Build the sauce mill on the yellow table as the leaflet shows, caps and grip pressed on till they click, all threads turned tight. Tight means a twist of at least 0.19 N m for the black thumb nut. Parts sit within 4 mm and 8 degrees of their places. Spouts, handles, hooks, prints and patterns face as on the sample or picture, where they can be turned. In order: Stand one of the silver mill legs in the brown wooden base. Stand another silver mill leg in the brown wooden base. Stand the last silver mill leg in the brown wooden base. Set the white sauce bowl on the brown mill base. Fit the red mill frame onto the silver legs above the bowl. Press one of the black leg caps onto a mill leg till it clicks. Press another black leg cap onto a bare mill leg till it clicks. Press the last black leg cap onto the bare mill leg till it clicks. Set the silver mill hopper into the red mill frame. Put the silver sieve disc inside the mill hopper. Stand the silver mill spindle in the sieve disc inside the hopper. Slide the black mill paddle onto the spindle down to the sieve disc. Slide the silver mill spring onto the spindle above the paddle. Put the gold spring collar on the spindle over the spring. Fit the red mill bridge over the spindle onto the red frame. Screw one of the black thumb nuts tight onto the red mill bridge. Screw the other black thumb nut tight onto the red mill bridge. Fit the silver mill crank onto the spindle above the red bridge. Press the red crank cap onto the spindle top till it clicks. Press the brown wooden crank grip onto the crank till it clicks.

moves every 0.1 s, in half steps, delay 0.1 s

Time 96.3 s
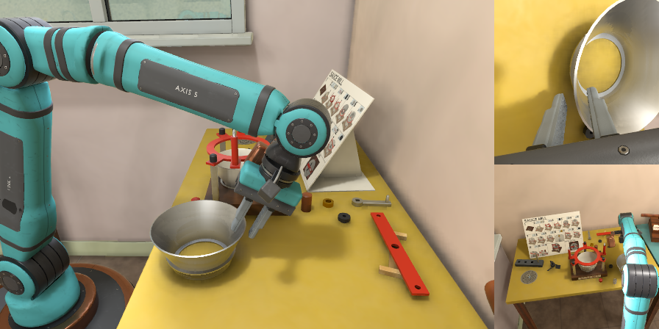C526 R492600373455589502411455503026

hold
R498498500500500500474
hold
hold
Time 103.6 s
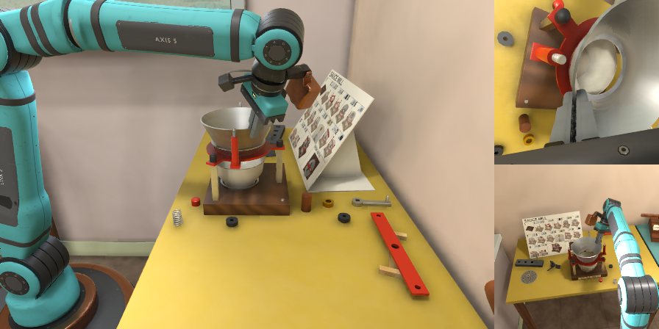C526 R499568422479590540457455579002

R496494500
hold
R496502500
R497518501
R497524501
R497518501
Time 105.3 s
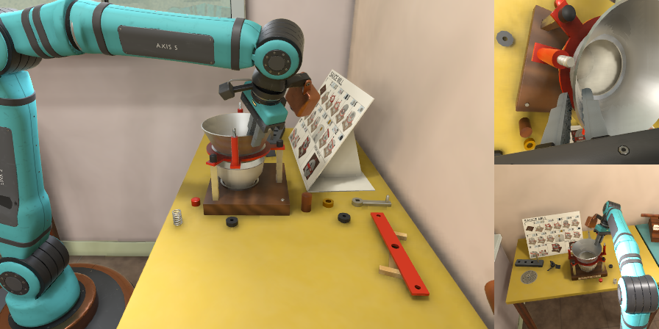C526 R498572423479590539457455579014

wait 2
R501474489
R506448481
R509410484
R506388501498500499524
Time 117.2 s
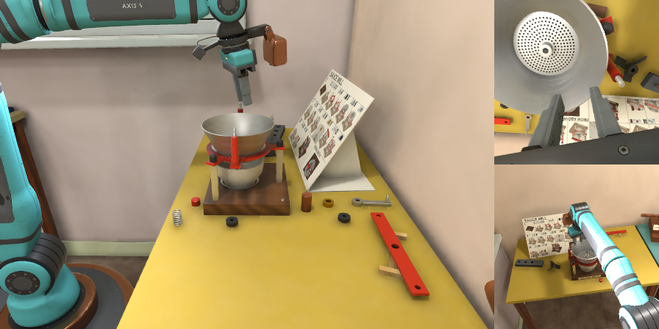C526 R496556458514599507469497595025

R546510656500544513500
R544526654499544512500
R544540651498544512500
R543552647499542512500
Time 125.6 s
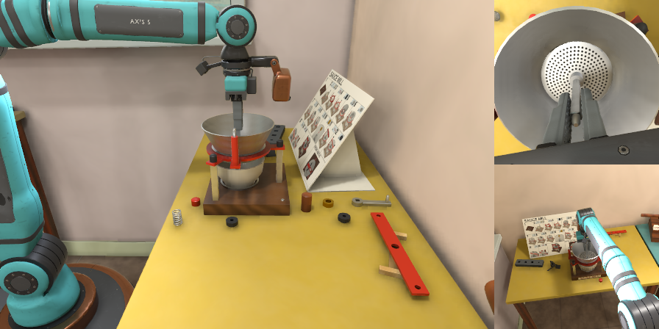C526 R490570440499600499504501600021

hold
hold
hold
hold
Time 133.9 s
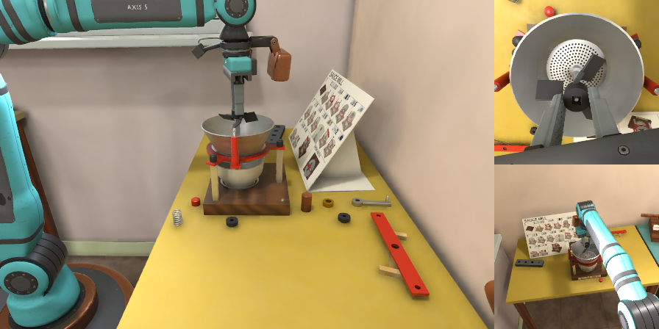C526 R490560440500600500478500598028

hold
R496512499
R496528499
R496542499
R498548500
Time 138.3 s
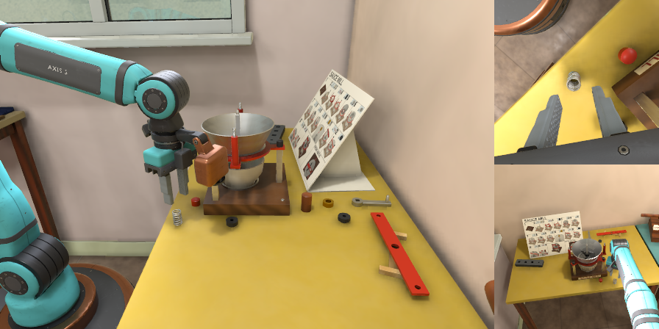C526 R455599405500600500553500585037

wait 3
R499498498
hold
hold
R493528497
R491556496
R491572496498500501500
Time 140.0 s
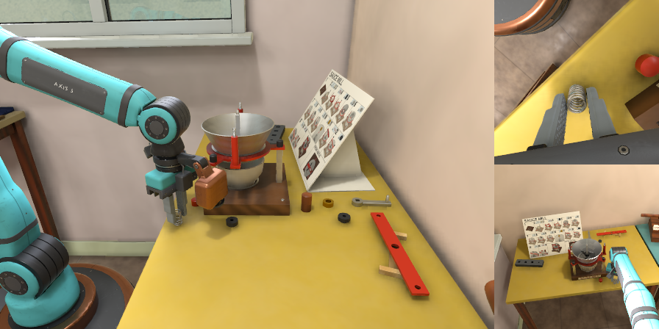C526 R454611404500600499553501585020

hold
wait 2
R500472500
R500440500
R500398500
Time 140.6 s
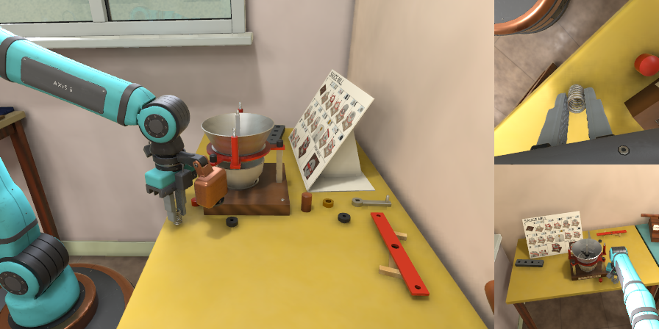C526 R454606404500600499553501585020

R498366501
R504344507
R512336516
R528336530
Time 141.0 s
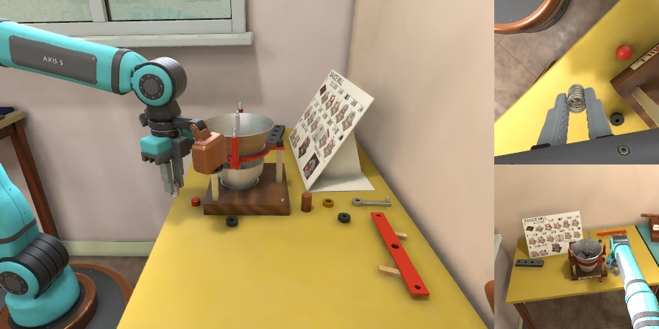C526 R456582406500600499553501585020

R543342546
R560356562
R576370575503500501500
R588388589
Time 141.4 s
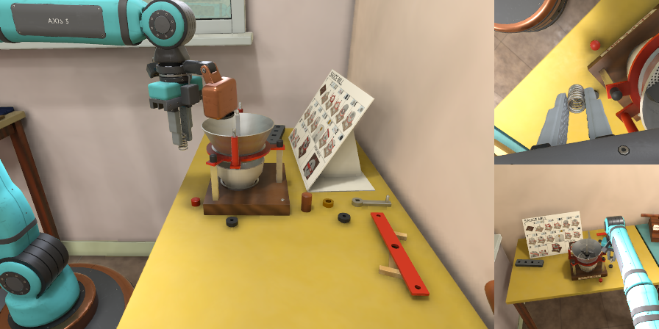C526 R465560415500600499553501585020

R599406598
R605428607
R606448609
R590466595
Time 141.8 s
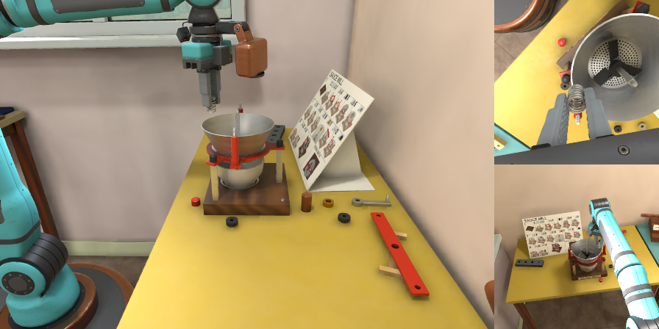C526 R482548432500600499553501585020

R570480574
R540490546
R519494523
hold
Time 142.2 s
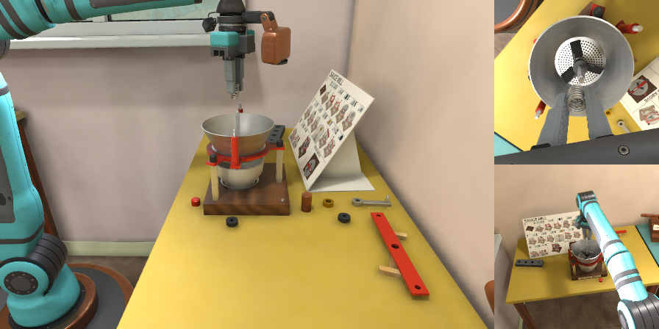C526 R489546439500600500553500585020

hold
hold
hold
R497518499499500498500
R497536499
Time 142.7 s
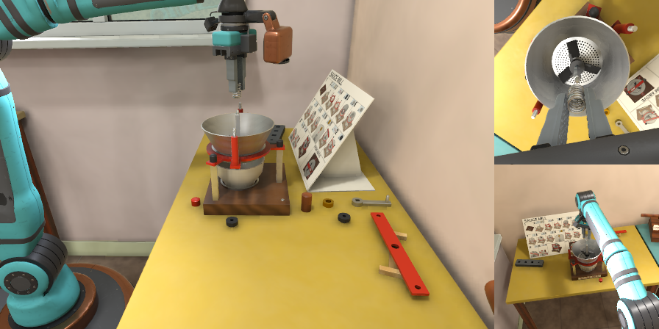C526 R490547439500600500553500585020

R497546499
R497544499
R497536499
R497530499
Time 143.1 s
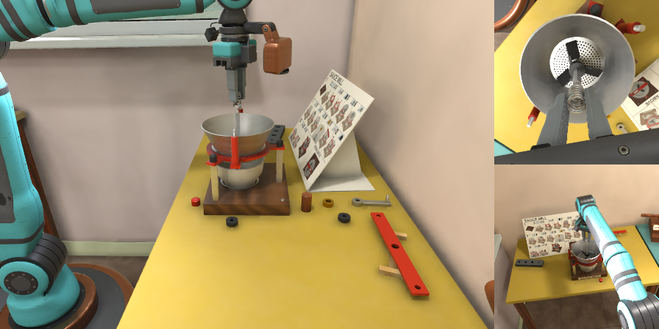C526 R490554439500600499553500585020

R497524499
R497520499
R497514499
hold
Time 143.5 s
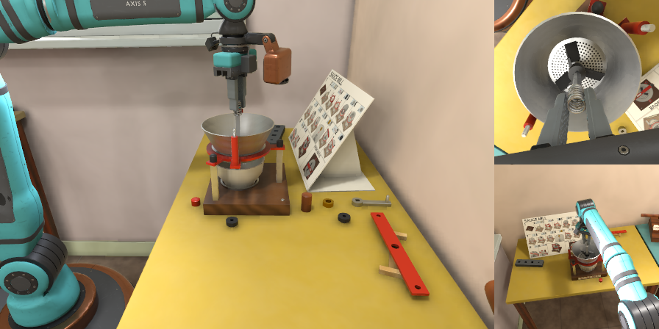C526 R490559439500600499553500585020

hold
hold
hold
R497512499
R497528499
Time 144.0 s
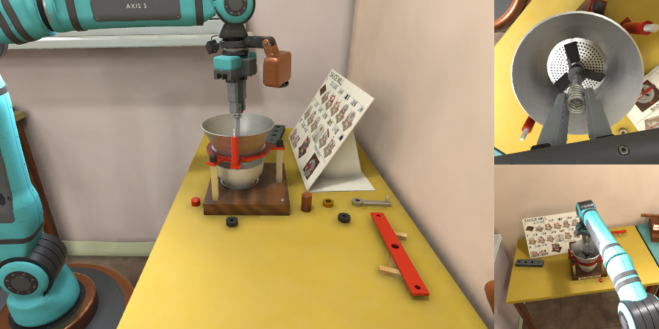C526 R490559439500600499553500585020

R497540499
R497546499
R497548499
R496546500
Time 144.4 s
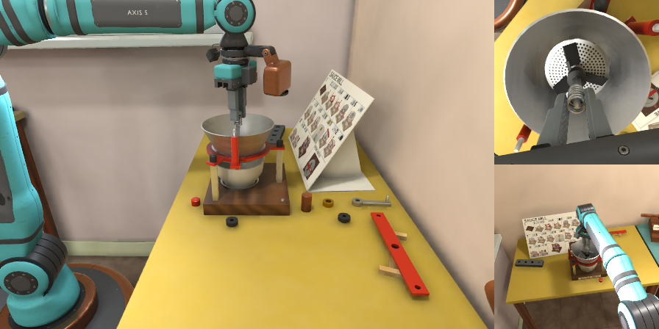C526 R490567439500600499553500585020

R496542500
R496534500
R497522499
hold
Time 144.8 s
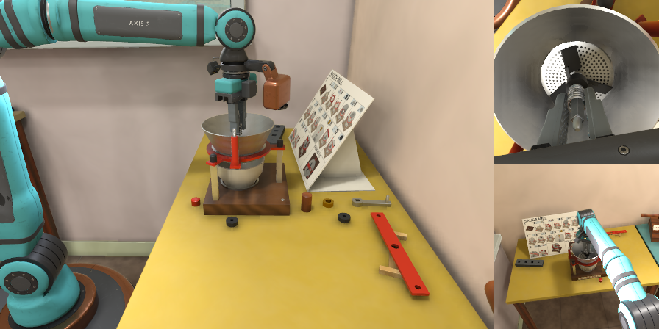C526 R489573440500600499553500585020

hold
hold
R497502499500500500513
hold
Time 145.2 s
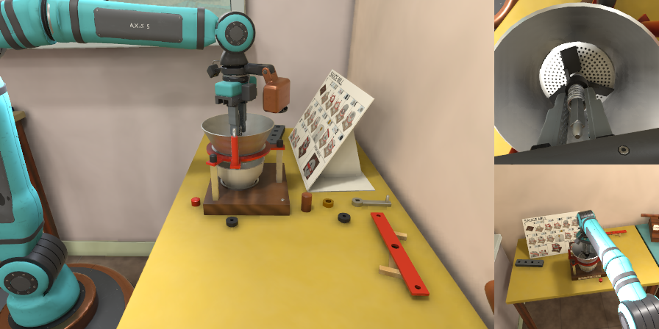C526 R489573440500600500553500585024

hold
R497496499
hold
hold
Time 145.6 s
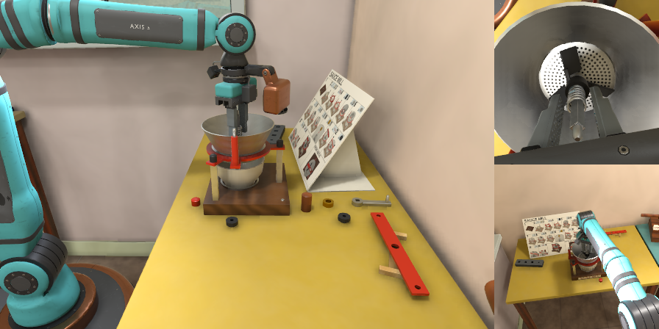C526 R490574440500600499553500585033

hold
R497474499
R499446498
R511408495500498500500
R529386489500496500500
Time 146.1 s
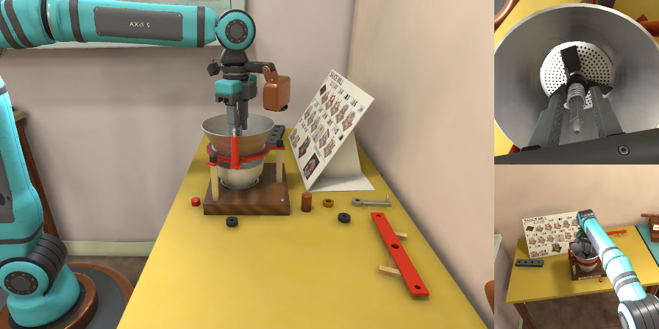C526 R490567439500600499553500585033

R563394477500490500500
R597422466500486500510
R622474458500484500500
R628526455500482500500
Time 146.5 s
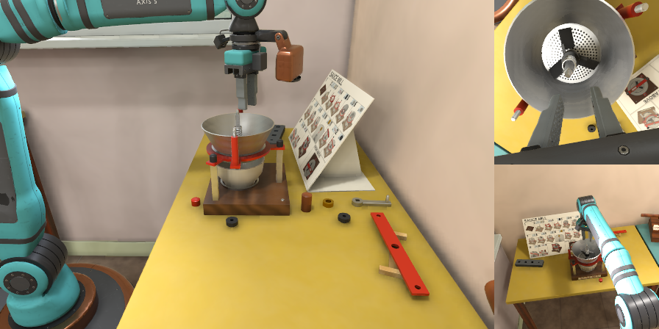C526 R503554435500600500547500588043

R622570457500484500500
R612598459500484500500
R603614464500486500500
R594622466500486500500
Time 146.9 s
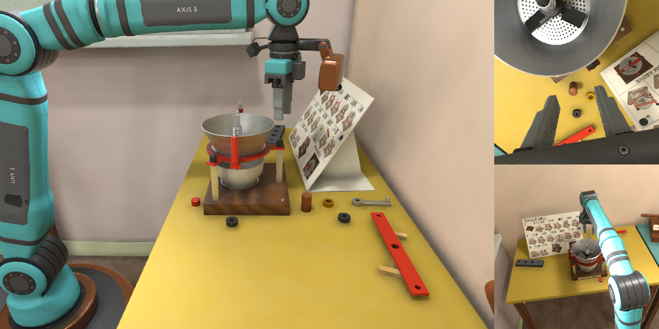C526 R522567429500600500539500592043

R587628469500488500500
R581632471500488500500
R575630473499490498500
R569624474499490498500
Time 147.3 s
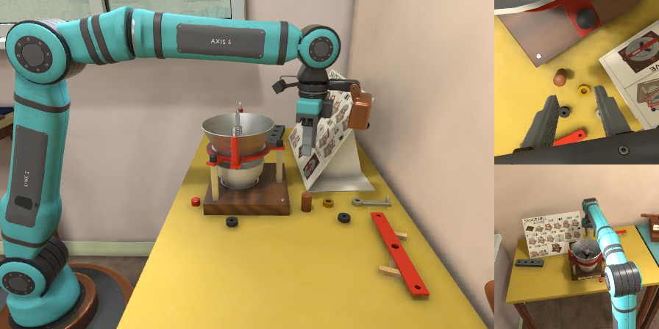C526 R535586425499600500534501594043

R556604478499492498500
R541580484
R524546490502496499500
R510520497
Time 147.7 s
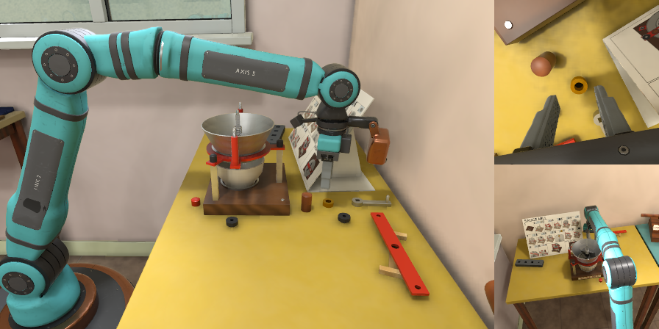C526 R544603421499600500529501596043

hold
hold
hold
hold
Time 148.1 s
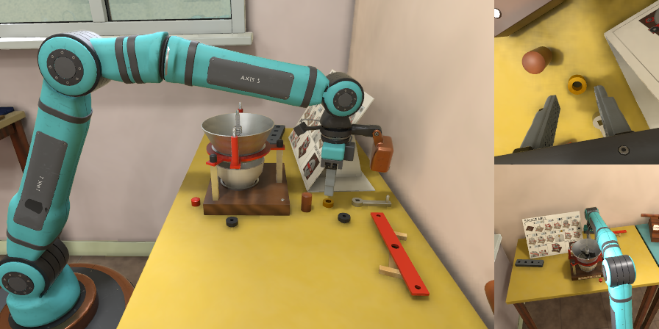C526 R545604421499600500529500596043

R498524499
R498548499498500499500
R498562501
R498554501
R498534501
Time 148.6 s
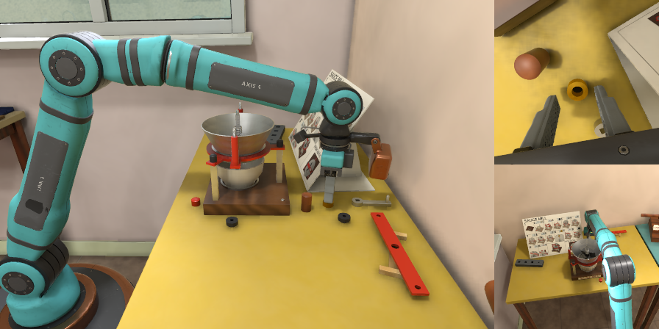C526 R545613421500600499529501596043

R498516499
hold
hold
hold
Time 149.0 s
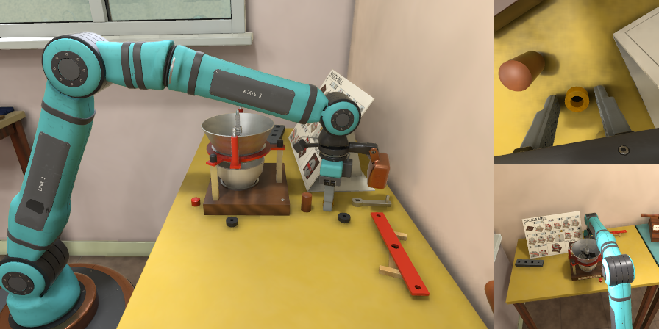C526 R545615421500600499529501596043

R498496501500500500460
R498496501500500500460
R498496501500500500472
hold
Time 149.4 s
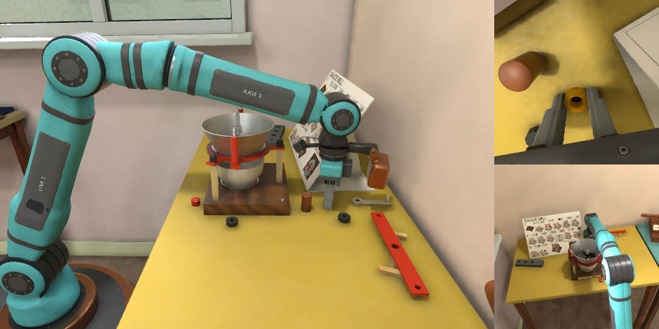C526 R545615421500600499529501596025

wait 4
R498472499
R498444499
R498402499
R498372499
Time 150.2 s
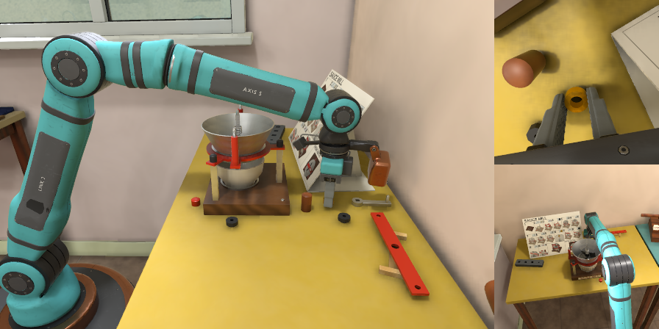C526 R545608421500600499529501596025

R494350500
R489342503
R471342509500496500500
R448348516500494500500
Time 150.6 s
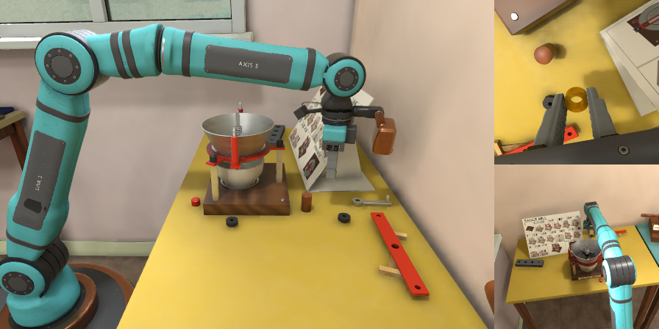C526 R544588421500600499529501596025

R418366525500490500500
R393386533502486499500
R372408541502482499500
R360424543500482500500
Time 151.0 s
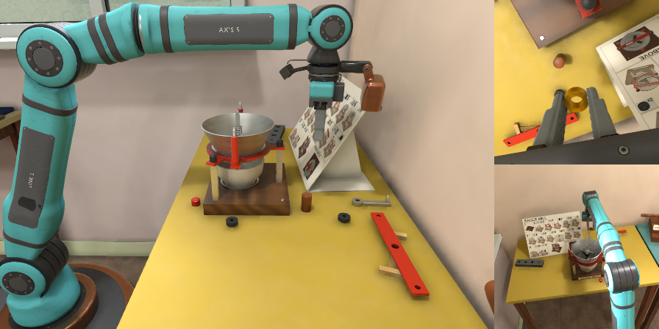C526 R529565426500600500522500598025

R355434547500480500500
R352440547500480502500
R356442547500480502500
R363446543502482502500
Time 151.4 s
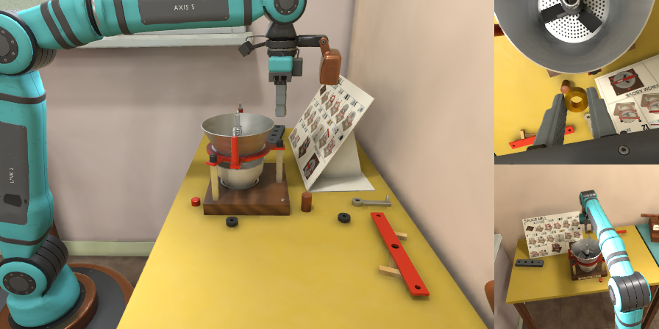C526 R506555434500600499511501599025

R385454537502486500500
R412464527502490500500
R445478516500494500500
R472488507
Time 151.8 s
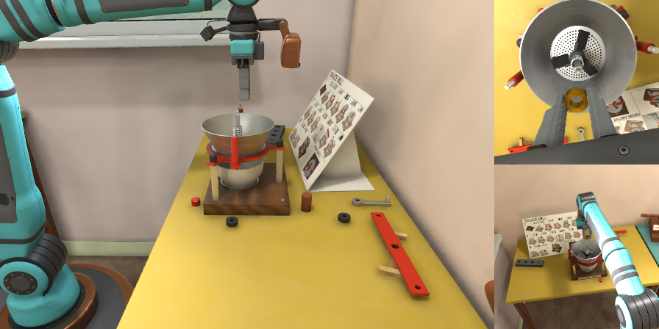C526 R491550439500600500504500600025

hold
hold
hold
hold
hold
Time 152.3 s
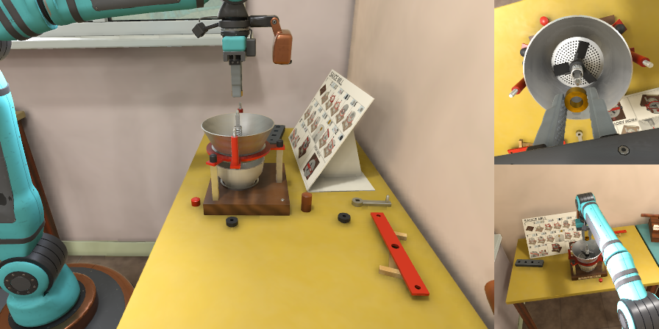C526 R490549439500600500504500600025

R496518500500498500500
R496536502
R496550502
R496550502
R496542500
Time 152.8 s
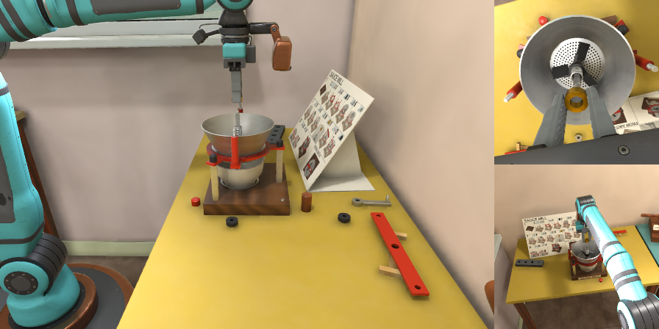C526 R490555440500600500503500600025

R496532500
R496526498
R496522498
hold
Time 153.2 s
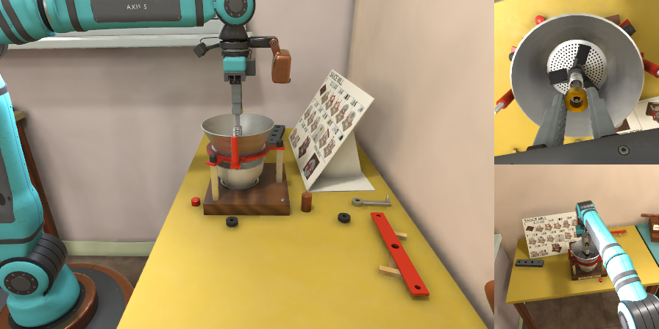C526 R489561440500600500503500600025

hold
R498500500
hold
hold
R498512500
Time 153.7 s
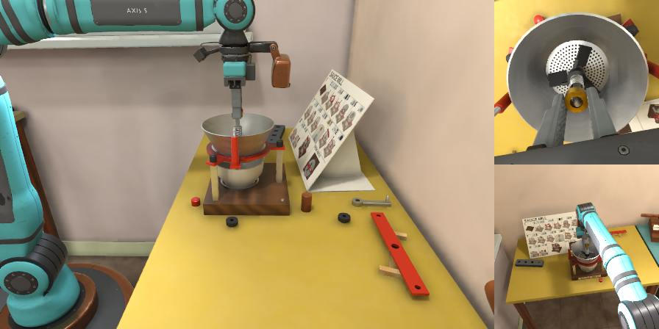C526 R489562440500600500503500600025

R496526500
R496536500
R496532500
R496522498
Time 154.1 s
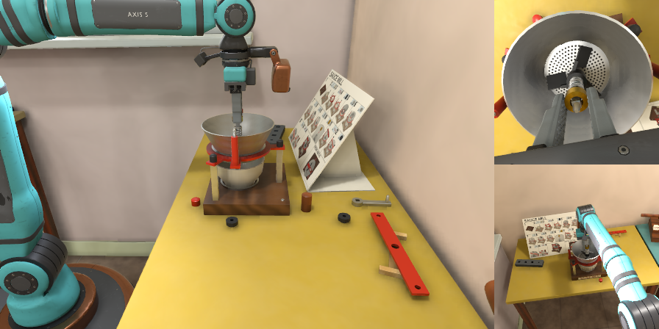C526 R489567440500600500503500600025

R498510498
hold
hold
R498500500500500500513
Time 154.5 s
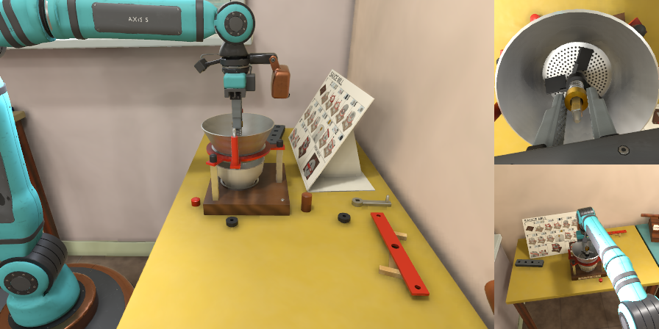C526 R489569440500600500503500600027

hold
hold
hold
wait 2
R498470498
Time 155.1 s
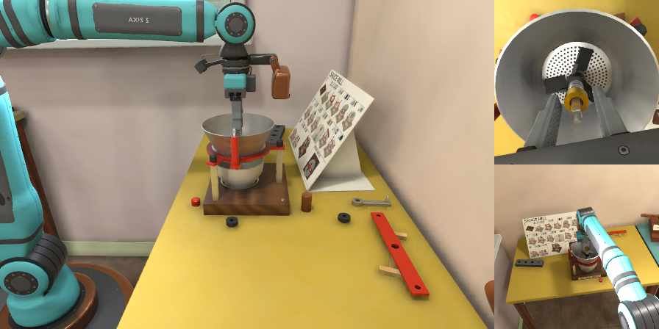C526 R489569440500600500503500600038

R502442496500504500500
R523410479500516500500
R553402460500532500500
R587430435500550500500
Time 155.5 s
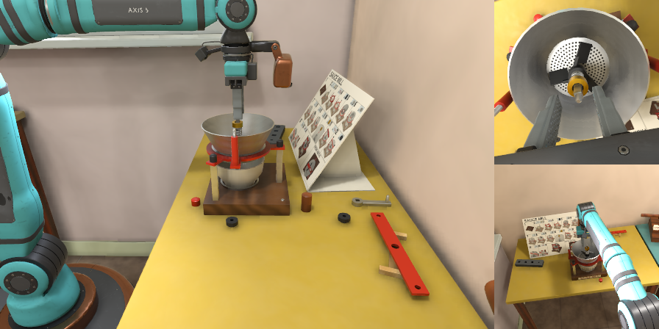C526 R494556436500600500513500599038

R612472414500564500500
R626514405500574500500
R631540401500576500508
R629556401500576500500
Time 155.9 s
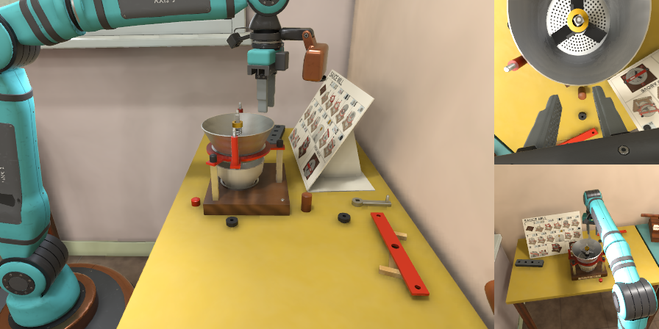C526 R514558422500600500550500587046

R628568403500574500500
R624578405500572500500
R620586407499572498500
R618590408499570499500
